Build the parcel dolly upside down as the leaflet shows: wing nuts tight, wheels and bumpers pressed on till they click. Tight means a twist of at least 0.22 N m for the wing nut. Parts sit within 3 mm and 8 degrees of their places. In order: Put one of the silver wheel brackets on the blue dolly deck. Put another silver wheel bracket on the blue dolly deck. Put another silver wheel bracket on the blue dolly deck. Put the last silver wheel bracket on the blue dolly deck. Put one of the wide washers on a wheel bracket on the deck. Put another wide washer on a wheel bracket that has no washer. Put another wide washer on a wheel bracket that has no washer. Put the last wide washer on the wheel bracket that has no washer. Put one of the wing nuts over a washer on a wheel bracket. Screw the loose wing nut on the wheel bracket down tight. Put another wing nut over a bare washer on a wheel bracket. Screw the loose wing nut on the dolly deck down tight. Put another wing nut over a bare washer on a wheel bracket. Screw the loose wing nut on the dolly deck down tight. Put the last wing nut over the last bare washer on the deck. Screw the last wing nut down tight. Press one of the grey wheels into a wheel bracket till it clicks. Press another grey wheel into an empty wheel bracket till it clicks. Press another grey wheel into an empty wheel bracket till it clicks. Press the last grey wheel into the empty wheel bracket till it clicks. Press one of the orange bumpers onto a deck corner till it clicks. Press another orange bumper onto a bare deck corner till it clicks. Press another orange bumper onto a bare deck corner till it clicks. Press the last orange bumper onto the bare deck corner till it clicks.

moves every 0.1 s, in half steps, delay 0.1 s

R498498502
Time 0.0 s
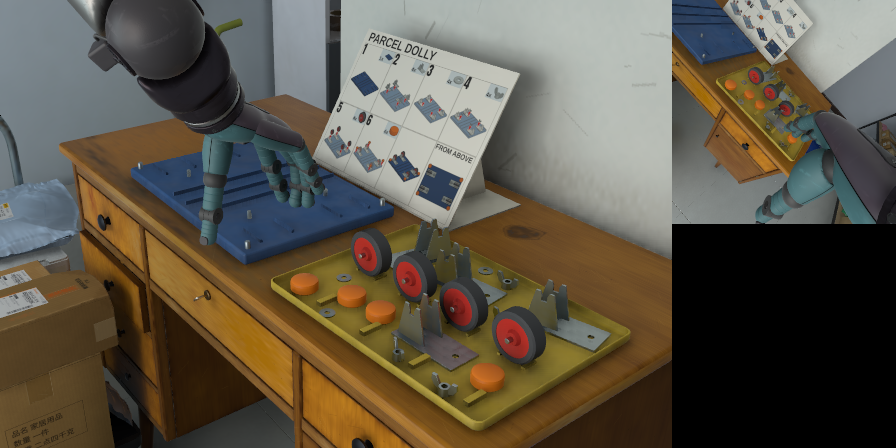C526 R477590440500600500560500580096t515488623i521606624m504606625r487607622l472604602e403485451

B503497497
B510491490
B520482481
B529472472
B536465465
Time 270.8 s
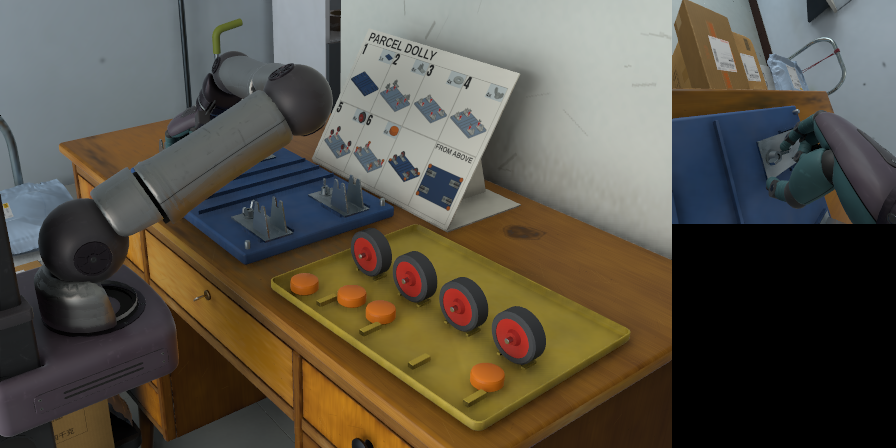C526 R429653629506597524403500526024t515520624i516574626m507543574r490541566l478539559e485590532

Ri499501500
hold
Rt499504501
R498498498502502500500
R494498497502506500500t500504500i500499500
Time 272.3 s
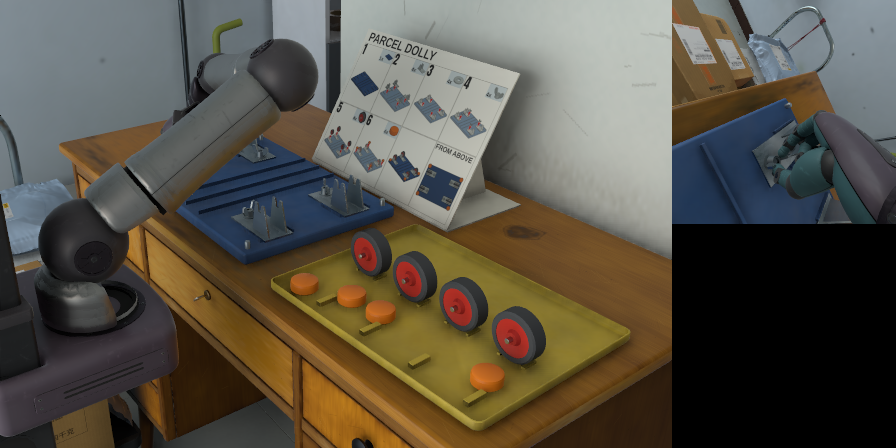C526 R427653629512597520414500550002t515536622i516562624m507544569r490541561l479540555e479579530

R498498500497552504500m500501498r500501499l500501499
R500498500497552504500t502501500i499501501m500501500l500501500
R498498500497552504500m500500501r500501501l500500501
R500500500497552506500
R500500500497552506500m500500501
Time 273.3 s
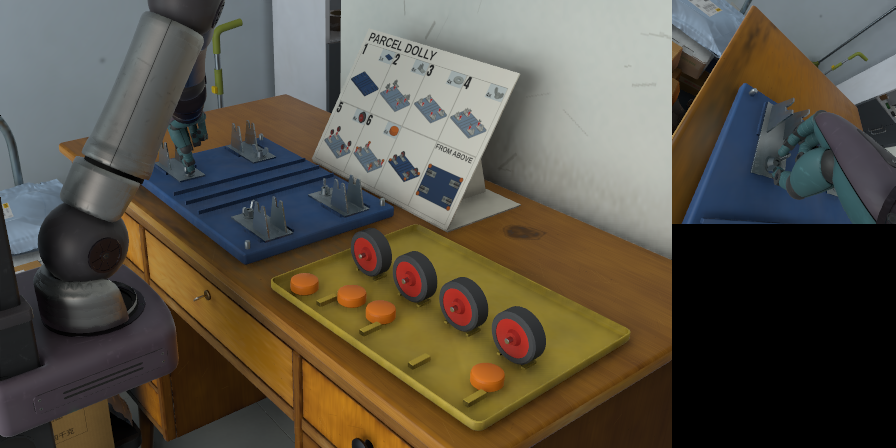C526 R427654629514599505467500594005t513534623i516564625m507544569r490541561l479540556e447553530

R500498498499548504500m499500502
R502498498501546504500t502502500i499500500
R502498498501546504500t502501500
R502498498501546504500i499500501
R502498498501548504500
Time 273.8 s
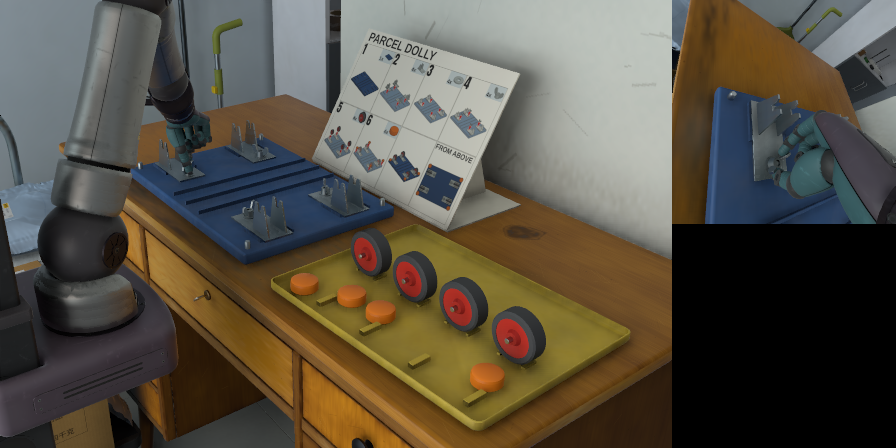C526 R427654629512599500498500600007t512533624i516565625m506544572r491541563l478539557e431549531

R502498498501550504500i499501500l501500501
R502498498501550504500i499500500r500500501
R502498498503552505500
R502498498503552505500t503499500m500500501
R502498498503552505500t503497500
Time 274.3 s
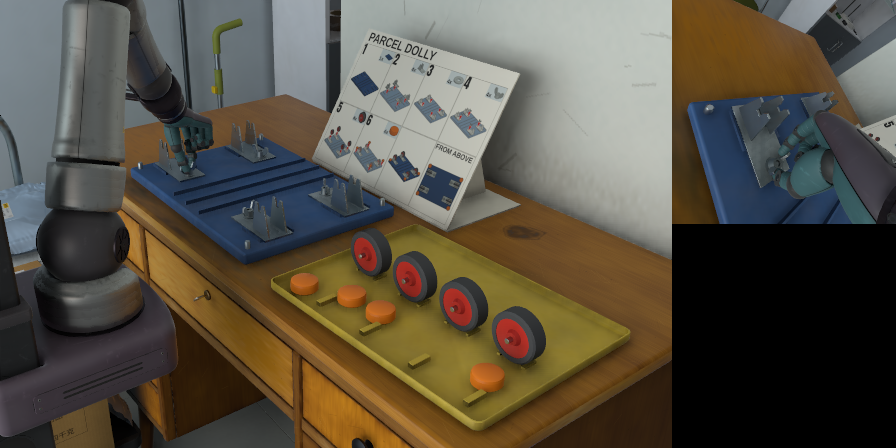C526 R426654629508600498531499595007t512533624i516565625m506544572r491541564l479539558e420548533

R502498498503552505500
R502498498503552505500
R503498496503554505500l500500501
R503498496503552505500
R503498496501544504500
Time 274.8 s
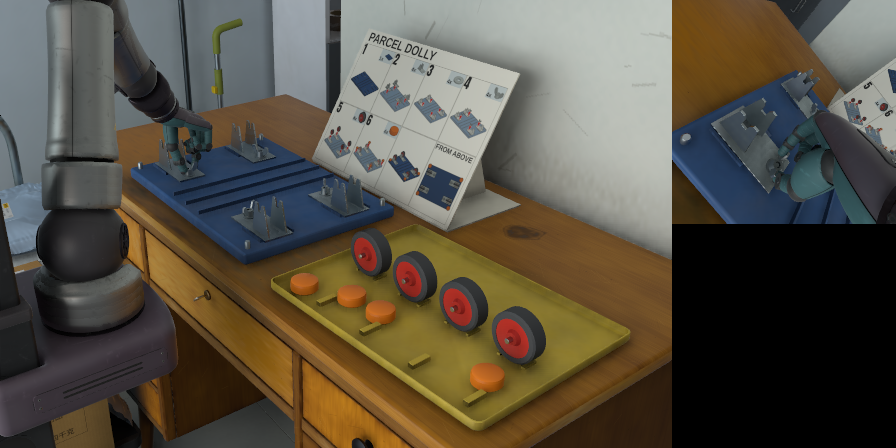C526 R427653630504600498562499579009t510530624i516564625m506544573r491541564l479539558e413549535

R501498494502532502500
R501498494502524502500r499500501
R501498494502520500500
R501498496500520500500
R501498494500520500500
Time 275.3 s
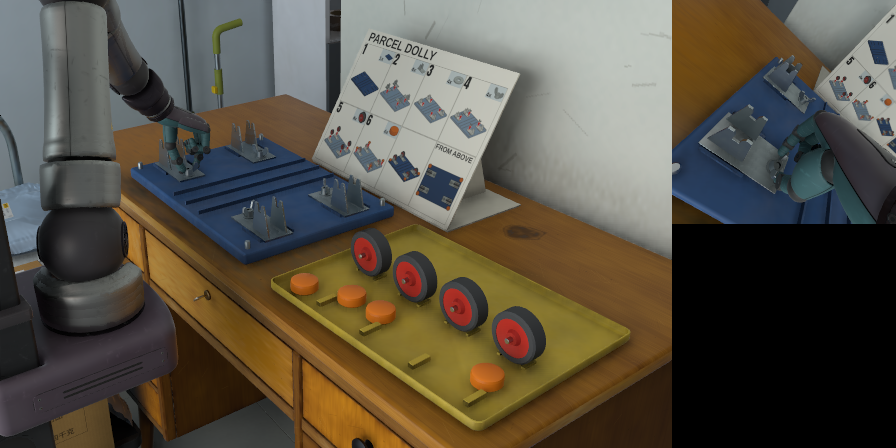C526 R427653630501600500578499563010t509530624i516564625m506544573r490541565l479539559e410551537

R501498496500518502500
R501498494500518502500
R501498494500518502500
R501498494500520500500
R501498494500520500500
